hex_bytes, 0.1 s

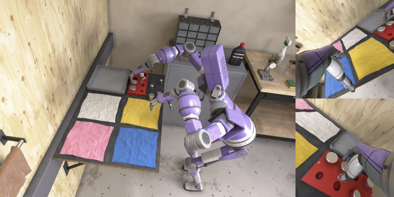R 8 1007 1252, 0 100 0, -100 0 7, 53, tips 15 13 124, 24 80 126, 6 81 126, -10 40 66. L 163 884 864, 0 100 0, 100 0 -8, 96, tips 15 12 123, 21 -106 124, 4 -106 125, -13 -107 122. Base. Camera 1980, 6 69 72, 100 -9 0

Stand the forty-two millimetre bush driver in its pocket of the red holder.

89C76A8017EF8027B673D800800800800800800800800800800800800800800800800800800000800800800800800800800800800800800800800800800
